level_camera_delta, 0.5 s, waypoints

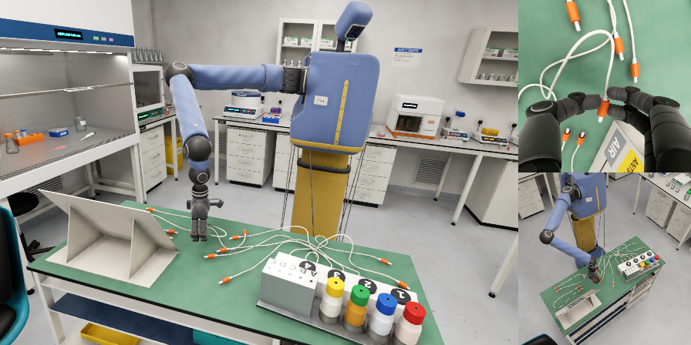R -185 660 908, 1 100 0, 5 0 -100, 6, tips 0 -16 158, 15 12 160, -15 14 160. Base. Camera 718, 2 38 92, 100 -6 0

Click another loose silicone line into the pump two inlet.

R477393533495457502494t500516491i500487493m500486493 B500500500
